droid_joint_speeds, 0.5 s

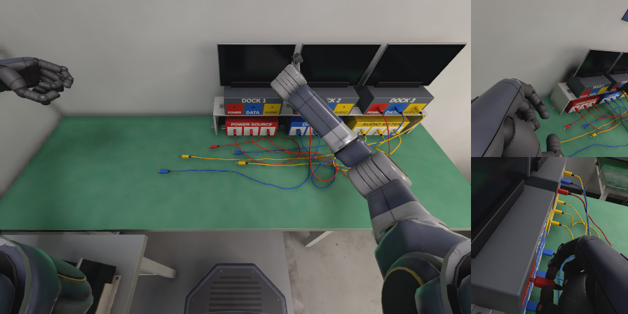R joints 20 63 -60 70 7 -110 127, 632 -256 945, 44 -5 -90, -10 -99 0, 1, tips 19 34 107, 21 56 108, 6 45 63, -10 43 56, -22 42 51. L joints 66 72 -35 61 107 -103 9, 479 386 1140, -16 -82 -56, -98 19 0, 12, tips 18 -28 107, 17 -66 108, 6 -43 74, -10 -40 66, -21 -39 59. Torso joints 556. Base. Head 0 54. Camera 106 2 1407, 59 0 -81, 0 -100 0

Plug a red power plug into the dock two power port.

[-0.03, 0.02, 0.01, -0.07, 0.01, 0.03, -0.01, 1.00, 0.004, 0.022, -0.017, 0.005, -0.016, -0.015, 0.000, 0.000, 0.000, 0.000, 0.000, 0.000, 0.000, 0.000, 0.000, 0.00, 0.00, 0.00, 0.00, 0.00, 0.00, 0.00, 0.88, 0.000, 0.000, 0.000, 0.000, 0.000, 0.000, 0.000, 0.000, 0.000, 0.000, 0.000, 0.000, 0.000, 0.000, 0.000, 0.000, 0.000, 0.000, 0.000, 0.00, 0.00]
